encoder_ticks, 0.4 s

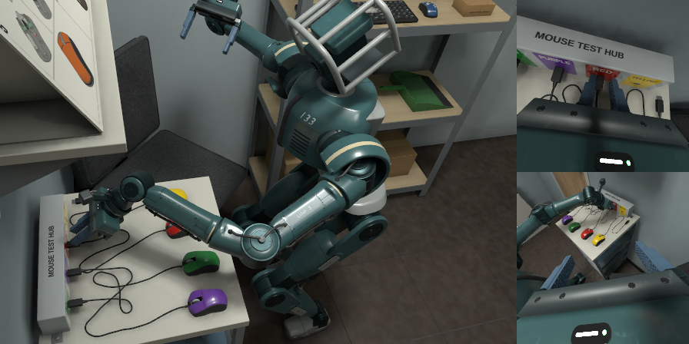R joints 91 60 -25 123 -70 91 20, 340 -177 338, 53 63 -57, 79 -61 6, 110. L joints 79 26 -70 71 -136 65 44, 718 166 57, 73 -2 -68, -2 -100 0, 25. Torso joints 271. Base. Camera 608 942 1051, -27 -64 -72, -95 29 10
3086,2726,1764,3448,1255,3080,2273,110,2945,2349,1255,2857,503,2791,2551,25,271,0,0,2048

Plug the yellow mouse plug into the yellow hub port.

3083,2728,1764,3451,1255,3078,2273,110,2967,2252,1220,2881,454,2864,2667,25,272,0,0,2048
